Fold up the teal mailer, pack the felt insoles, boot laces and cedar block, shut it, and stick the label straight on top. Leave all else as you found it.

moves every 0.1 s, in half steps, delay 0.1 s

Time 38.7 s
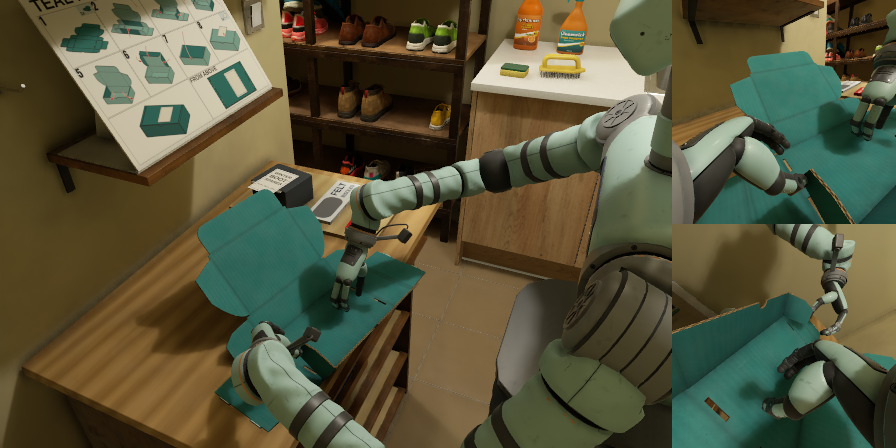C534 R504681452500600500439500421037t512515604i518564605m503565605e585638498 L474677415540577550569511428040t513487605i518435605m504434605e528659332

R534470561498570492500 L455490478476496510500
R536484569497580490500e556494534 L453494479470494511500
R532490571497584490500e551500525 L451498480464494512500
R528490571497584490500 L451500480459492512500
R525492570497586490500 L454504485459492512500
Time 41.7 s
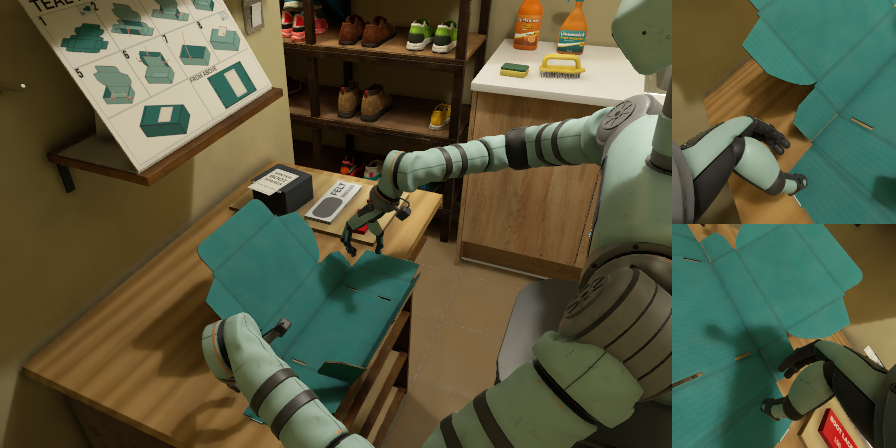C534 R513674477510599498401510498040t513513604i518566605m504566605e599632510 L459681397535593509577477441040t513487605i518435605m504434606e515648330

R488506430500426509500 L482494505517492485500
R482518426497430508500 L484494504517492485500
R478524423495430507500 L484494504517490485500
R479526425494434505500e451524453 L484496504517490485500
R483532441496450505500 L484494504517490485500
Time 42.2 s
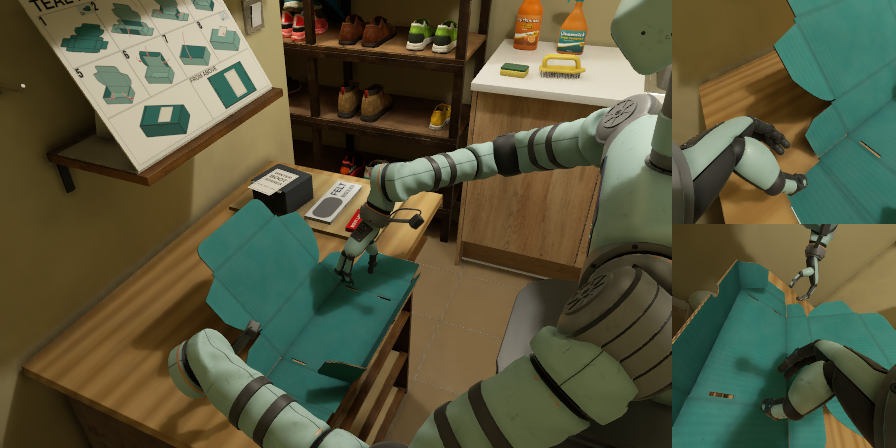C534 R508678458502600502424503435040t513513604i518566605m503566605e588636502 L455680399548584527578474443040t513487605i518435605m504434606e513645334

R490538460497466504500 L487494505517490485500
R497544481499482503500 L487494505517490485500
R502546495 L488494504517492485500
R504528500 L493494504
L499496503504498498500
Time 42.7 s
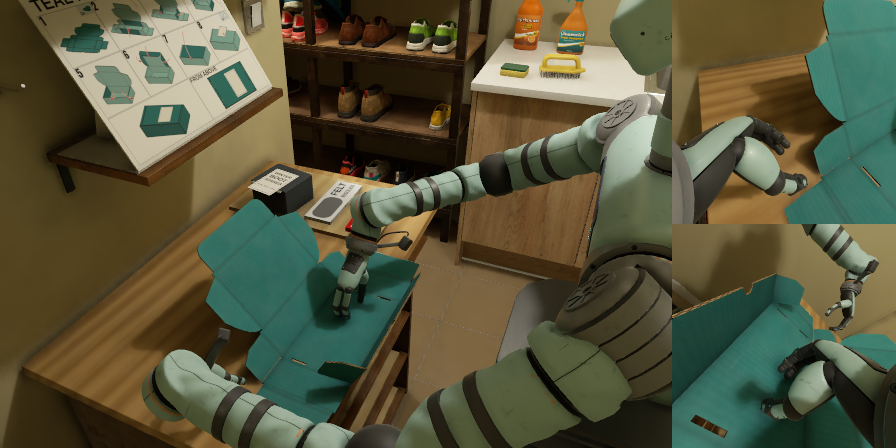C534 R505688450500600500441499420039t513513604i518564605m503564605e585641496 L451679400556571542578470446040t513487605i518435605m504434606e511643337

R504518503
hold
Rt501500501
Ri501502501m500502501
L507502514
L518508538
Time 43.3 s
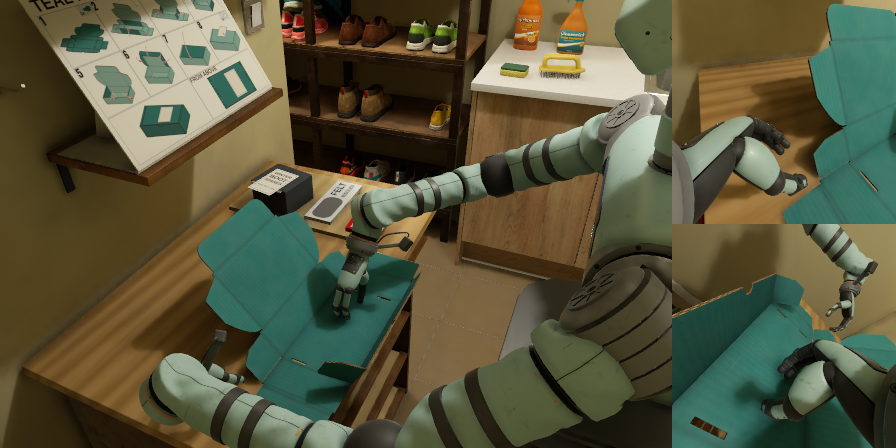C534 R505688450500600500440500420039t512513604i517565605m503565605e585641496 L451679401556570544579471446040t513487605i518435605m504434606e511643338

Rm500503501 L526510554498502501500
Ri501503500 L529512560
L540504538502502504500
L557490502506502511500
L567482481510500520500
